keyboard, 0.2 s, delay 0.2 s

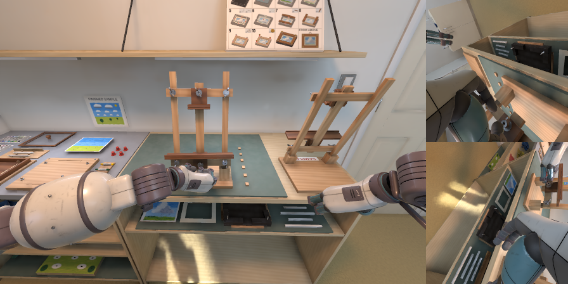R 385 436 351, 43 79 44, -89 31 32, 78, tips 21 9 153, 34 107 155, 9 107 154. L -48 410 505, 0 25 97, -93 -35 9, 11, tips 25 -35 133, 26 -79 136, 9 -55 85. Base. Head 0 30. Camera 1393, 0 50 87, 100 0 0

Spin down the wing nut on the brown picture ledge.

L> z3 middle 0 0 1
